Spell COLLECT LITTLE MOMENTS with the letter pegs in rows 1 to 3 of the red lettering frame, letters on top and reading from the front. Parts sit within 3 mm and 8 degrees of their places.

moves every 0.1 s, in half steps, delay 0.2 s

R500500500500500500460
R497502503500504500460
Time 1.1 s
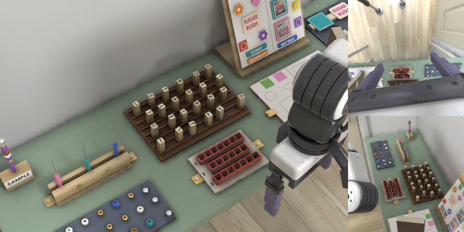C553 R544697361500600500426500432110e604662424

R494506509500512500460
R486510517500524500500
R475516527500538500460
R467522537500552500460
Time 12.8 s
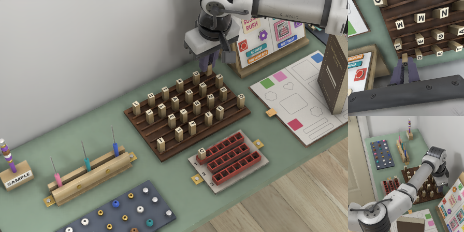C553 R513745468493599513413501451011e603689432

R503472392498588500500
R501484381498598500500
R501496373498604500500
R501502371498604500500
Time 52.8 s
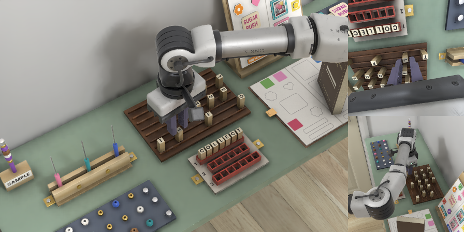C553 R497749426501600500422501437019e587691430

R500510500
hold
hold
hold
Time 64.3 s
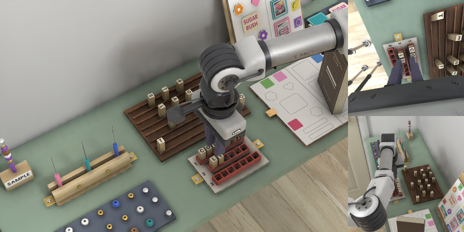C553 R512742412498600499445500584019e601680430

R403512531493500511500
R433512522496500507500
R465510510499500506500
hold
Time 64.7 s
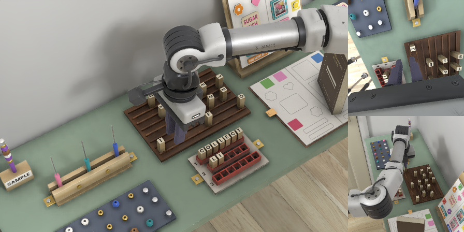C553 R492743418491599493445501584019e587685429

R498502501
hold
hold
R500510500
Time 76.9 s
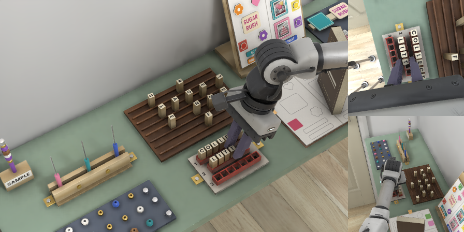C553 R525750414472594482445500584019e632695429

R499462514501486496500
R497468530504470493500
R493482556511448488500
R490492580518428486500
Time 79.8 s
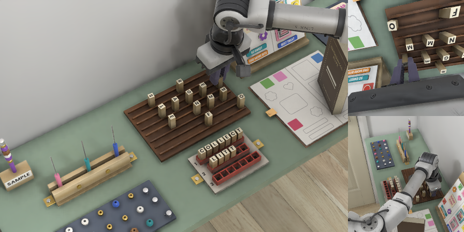C553 R520752463493599511419501441011e611694432

R502454490500510500500
R507452471500530500500
R512456449500552500500
R515470426500574500500
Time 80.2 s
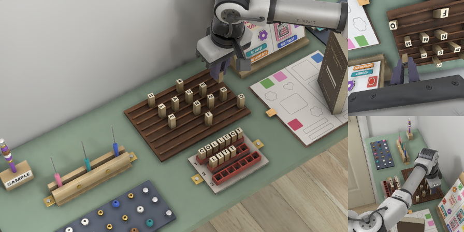C553 R520744462493599512416501446011e612689432

R519484410500590500500
R522496396498602500500
R523500392498608500500
R523502392498608500500
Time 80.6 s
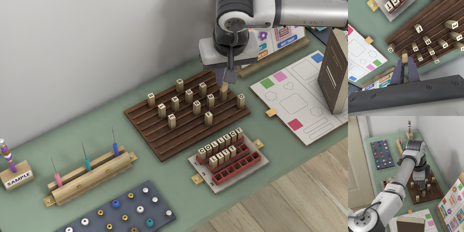C553 R523738446500599515400500498011e614682431

R522504398498600500500
R518510412498586500500
R514514431498568500500
R508512457500542500500
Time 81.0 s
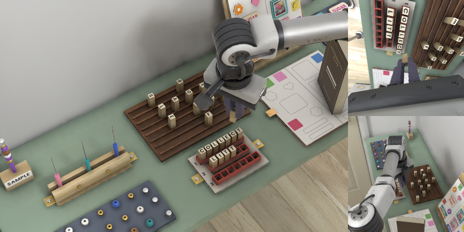C553 R528739425510599511425500566011e612678430

R503508480500522500500
R501506494
hold
R500500500
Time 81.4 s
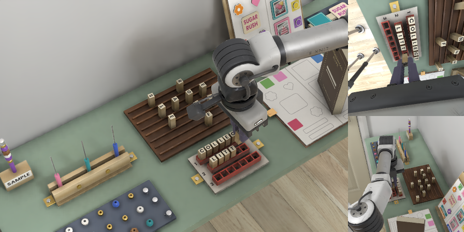C553 R529741417512599508445500584011e611677429

hold
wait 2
R500508500e500508502
R500518500502500500500e499514504
R500526500
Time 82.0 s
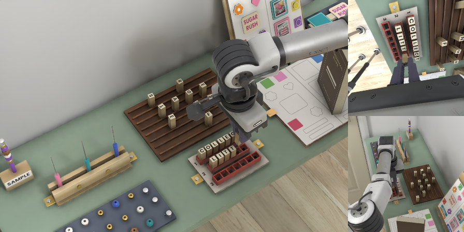C553 R529742417512599508445500584011e611678430

R500530500
R500528500
R500524500
R500520500
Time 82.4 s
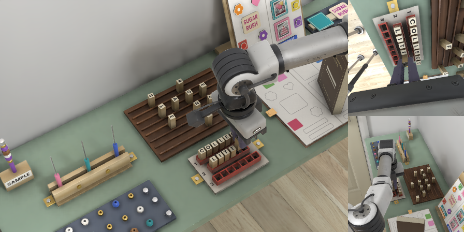C553 R529747417512599508445500584011e611681430

R500516500
R500514500
R500512500
R500508500
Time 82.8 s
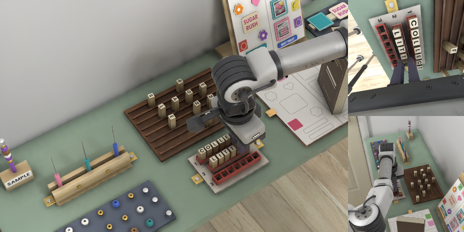C553 R529751417512599508445500584011e610683431

hold
hold
R500500500500500500510
R500500500500500500508
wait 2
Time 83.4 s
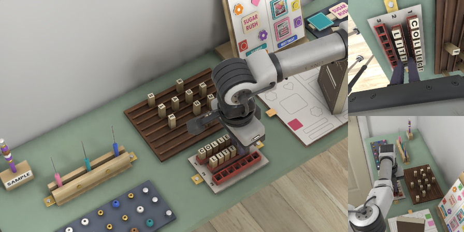C553 R529752417512599508445500584011e610683431

hold
hold
R500496500
R500486500
R500474500
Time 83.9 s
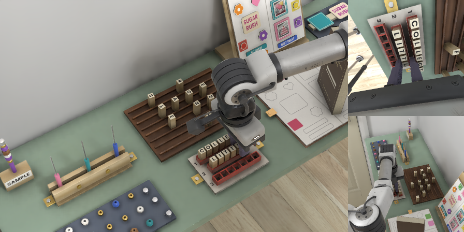C553 R529752417512599508445500584019e610683431

R500464500
R497460505500508502500
R492462517497520503500
R486472536497540505500
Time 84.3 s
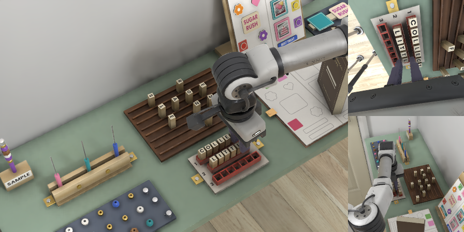C553 R529746417512599508446499584019e611680430

R475486554496560509500
R467498570497580514500
R463502582498594518500
R461500589502602519500
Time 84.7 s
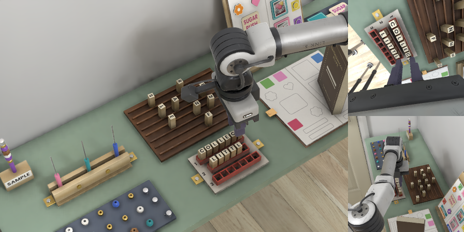C553 R525741425508600503476499597019e611679430

R458500591506604520500
R459504587509600516500
R463510578509590514500
R471510563510572511500
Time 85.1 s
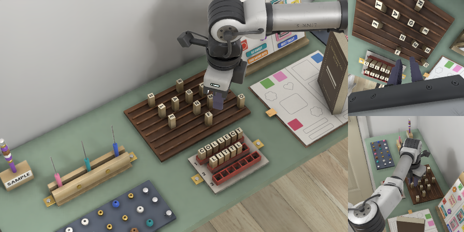C553 R517742443496600502547499588019e609680430

R479510544508552508500
R488506526505530503500
hold
R499500504502502500500
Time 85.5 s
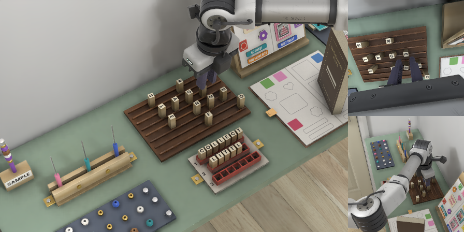C553 R512744455493599511582500557019e604680430

R500500500
hold
R500506500
R500514500
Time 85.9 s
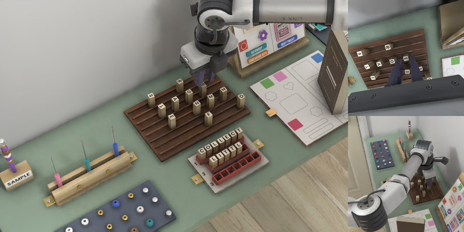C553 R512744456493599512584500555019e604680430

R500524500
R498532500
R498532500
R500526500
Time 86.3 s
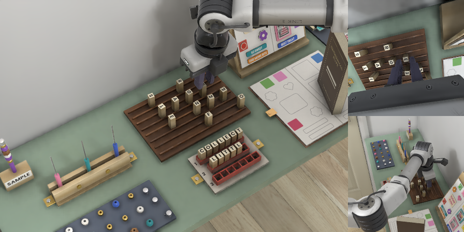C553 R512747456493599512584499555019e604682431

R500516500500500500488
hold
hold
hold
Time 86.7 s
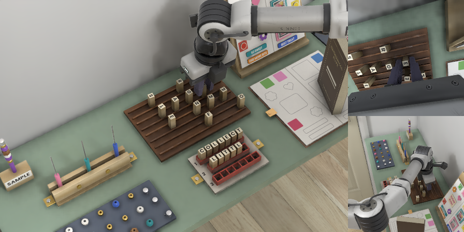C553 R511752456493599512584499555019e604684431

hold
hold
R500494500
R500484500
